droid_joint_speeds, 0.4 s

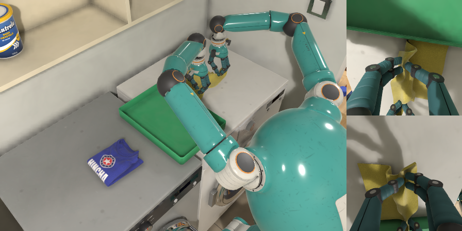R joints 139 63 -100 85 116 -89 -143, 558 -189 61, -9 -4 -99, -98 -17 10, 1, tips 0 -9 144, 12 10 145, -12 9 145. L joints 144 35 -100 75 -55 80 73, 530 -40 59, -7 -6 -100, 98 17 -8, 2, tips 0 10 143, 12 -10 145, -12 -9 145. Torso joints 336. Base. Camera -213 726 1003, 53 -44 -72, -65 -76 -1

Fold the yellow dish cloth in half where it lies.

[0.06, 0.16, 0.03, 0.33, -0.08, 0.09, 0.18, 1.00, 0.000, 0.000, 0.000, 0.000, -0.003, 0.000, 0.000, 0.000, 0.000, 0.09, 0.05, -0.01, 0.23, -0.05, -0.07, 0.18, 1.00, 0.000, 0.000, 0.000, 0.000, 0.000, 0.000, 0.000, 0.000, 0.000, 0.000, 0.000, 0.000, 0.000]
